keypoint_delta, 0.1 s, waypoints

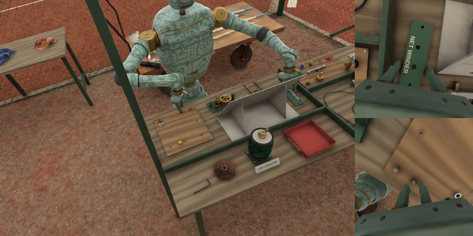R -124 978 982, 0 100 -1, -35 0 -94, 24. L 543 1014 1068, 7 95 -30, -97 0 -23, 68. Base. Camera 1025, -11 73 67, 99 15 0

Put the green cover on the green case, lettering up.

R499499500501501500502501500 L505493481500501501500501499 B500500500
